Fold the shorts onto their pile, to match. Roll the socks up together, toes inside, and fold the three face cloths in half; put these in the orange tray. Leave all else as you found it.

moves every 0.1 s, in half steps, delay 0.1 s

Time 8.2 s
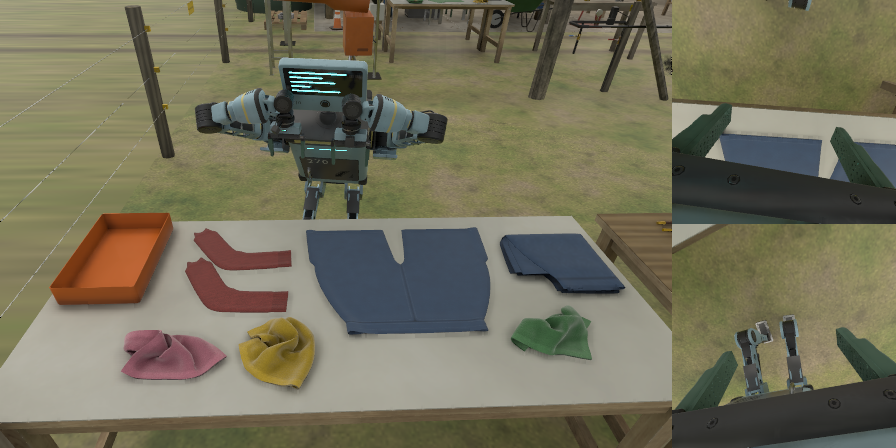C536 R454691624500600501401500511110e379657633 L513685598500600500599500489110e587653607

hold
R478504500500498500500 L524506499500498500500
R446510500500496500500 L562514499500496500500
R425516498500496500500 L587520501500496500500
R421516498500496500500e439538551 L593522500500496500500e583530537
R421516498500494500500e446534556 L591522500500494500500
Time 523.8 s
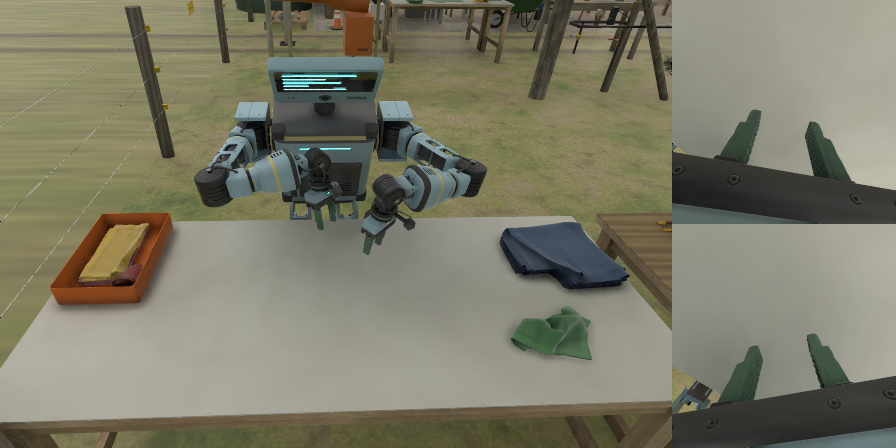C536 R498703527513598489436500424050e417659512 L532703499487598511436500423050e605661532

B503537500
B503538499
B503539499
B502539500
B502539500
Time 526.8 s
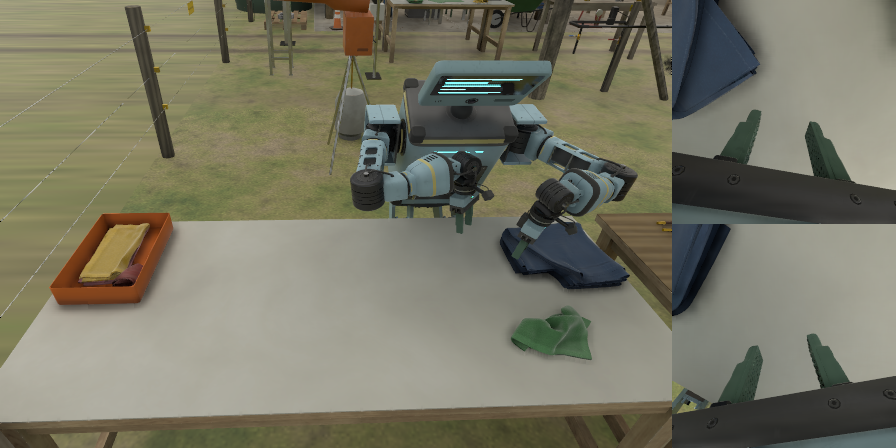C536 R606703524513598489435500424050e525659510 L640703496487598511436500424050e713661529

B501511500
B501508500
B501506500
B500504500
hold
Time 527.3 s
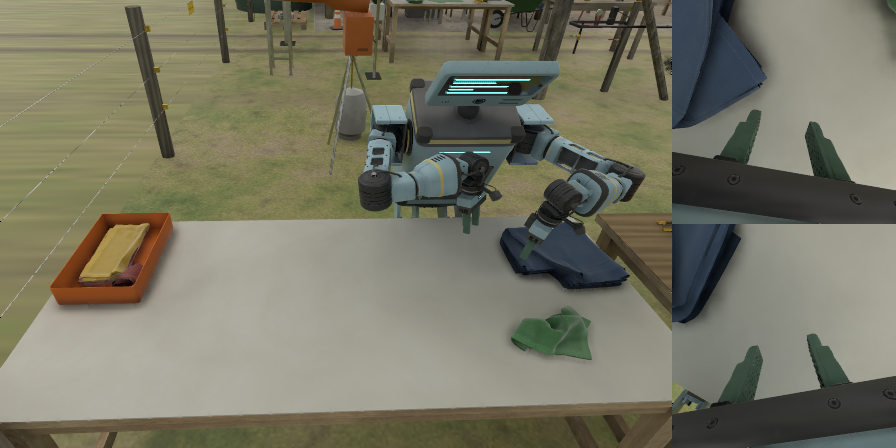C536 R610703524513598489435500424050e529659510 L644703495487598511436500424050e717661529

hold
hold
hold
R500500500
hold
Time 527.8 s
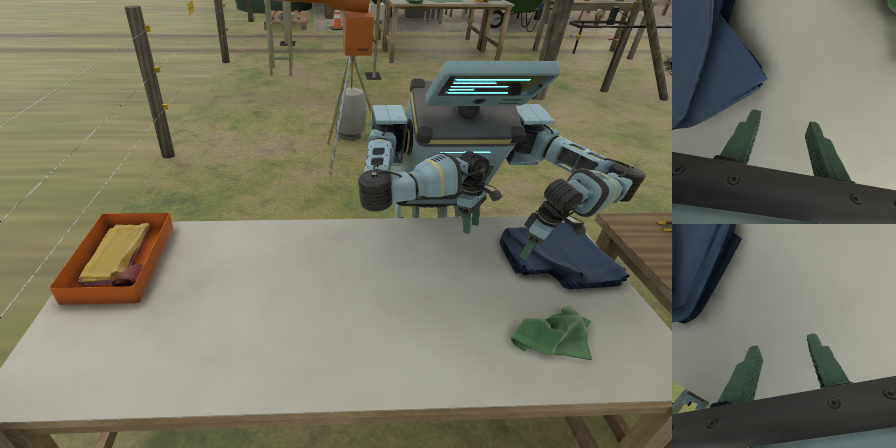C536 R610703524513598489435500424050e529659510 L644703495487598511436500424050e717661529

hold
R504498462498490502500 L515498479496496500500
R505494426494482504500 L530494459492492500500
R508492412492480506500 L536494451492488498500
R508492412492478506500 L536494451492488498500
R508494414492478506500 L536494451492490498500
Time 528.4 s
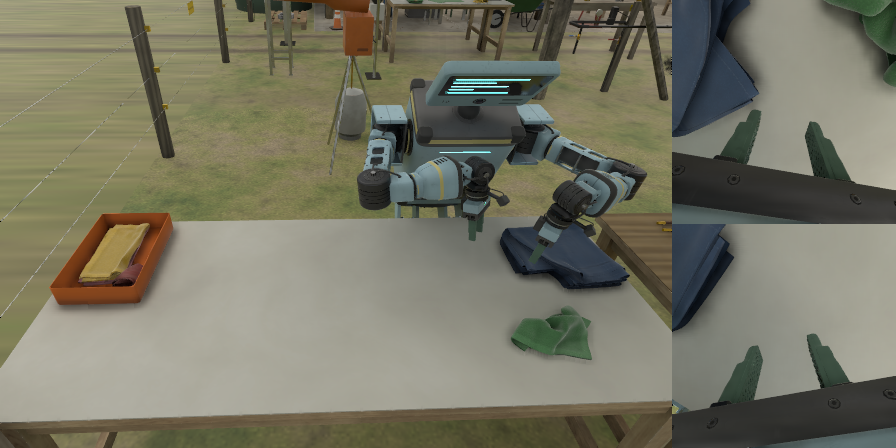C536 R611702511512598486444495417050e528658510 L649703488487599506440497420050e719660530

R508494414492480504500 L536492451492490500500
R508492414492480504500e510486498 L536494451490490500500
R506492412492478506500e518484497 L538494454490490498500
R508492414492478506500e520488497 L536494453492490498500
R508494414492478506500e524492497 L536494453492488498500
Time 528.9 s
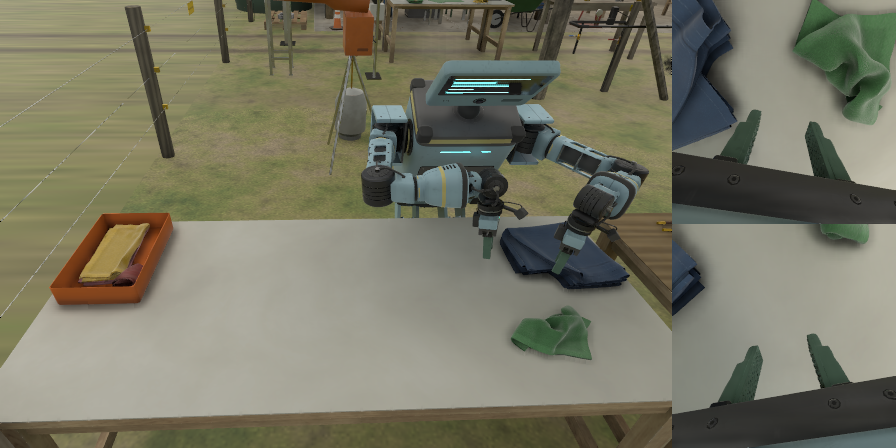C536 R614701485510598482464487408050e533655509 L660701474488599496448491415050e720659531

R506492412492480504500e526490497 L536492451490488498500
R508494412492480504500 L536494451490490498500
R508494414492478506500 L534494453492490498500
R509492416492478506500 L534492453492490500500
R508492414492478504500 L536492453490490500500
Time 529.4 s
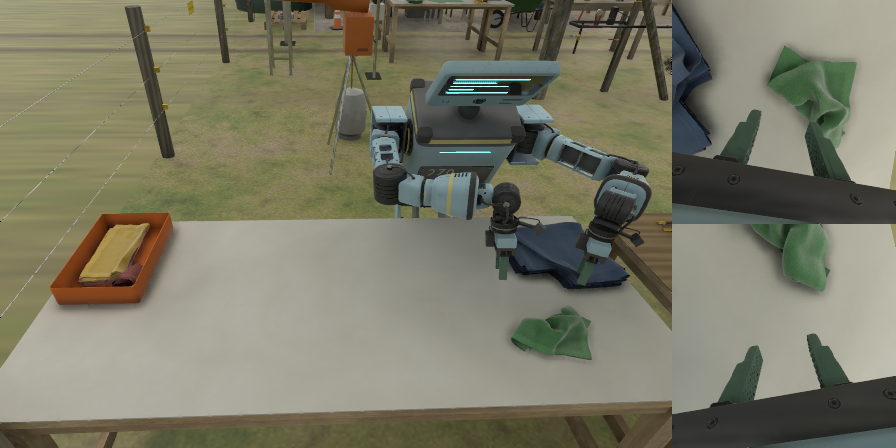C536 R615699461510597478484479403050e543653508 L670699461491599488457485411050e719657530

R507494420492480504500 L536494455492490498500e494486496
R506496452 L521496473494494498500e494490494
R503498484498496502500 Le500498500
hold
hold
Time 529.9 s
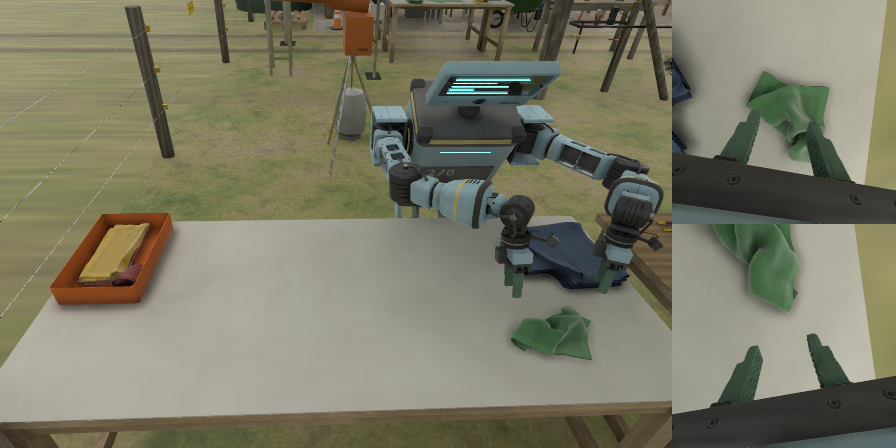C536 R617698448510596475496476403050e550652509 L675698453492598482462481409050e718656529

L500502500
hold
hold
L498500500
hold
hold
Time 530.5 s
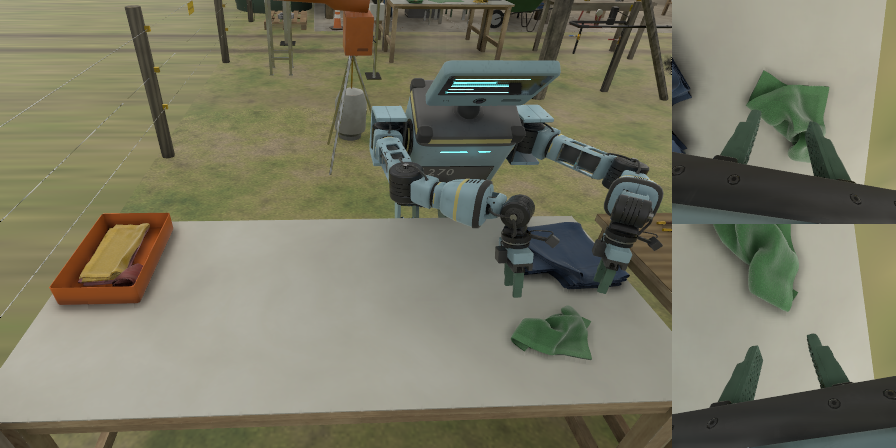C536 R617698448510596475496475403050e550652509 L675698453492598482462480410050e718656529

hold
R500506500e500514498 L500508500e498518498
R500522500e502550496 L500524500502500500500e494552494
R500542500e506582494 L500542500e492582492
R500552498e508592496 L500550498e492590492
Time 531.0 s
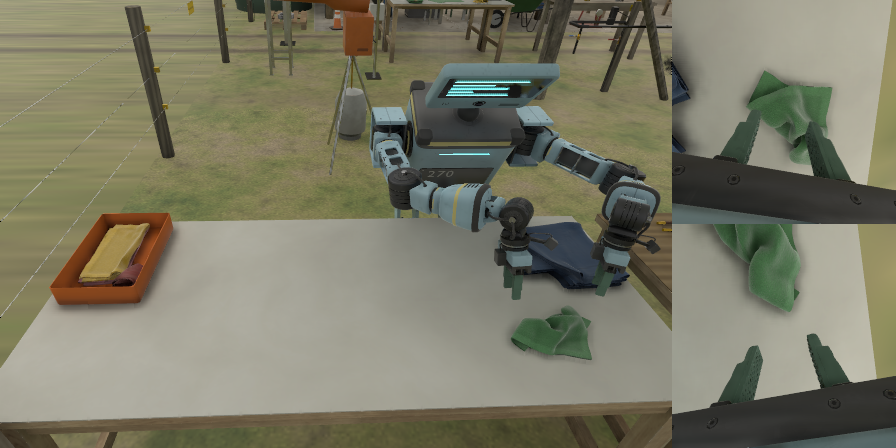C536 R617701448510596475496475403050e550657508 L675702453492598483462481409050e718661529

R500552498500500500500e508590498 L502552500e492586494
R500542500e508576498 L500542500e492574496
R500536500e508566498 L500536500e492566494
R500530500e510564498 L500530500e492562494
R500522500e512556498 L500522500e490554494
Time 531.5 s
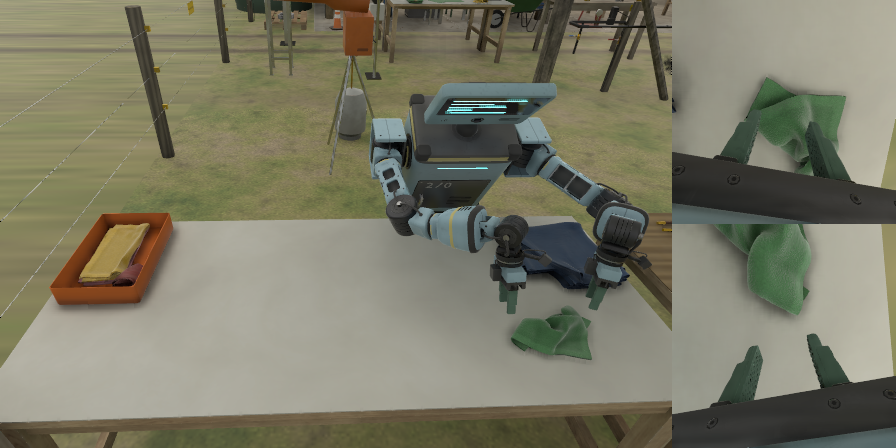C536 R617714448510596475496476403050e552679508 L675714453492598483462481409050e716683527

R500504500498500500500e510532500 L500504500498500500500e492530496
Le496510498
L500498500
R500504500
hold
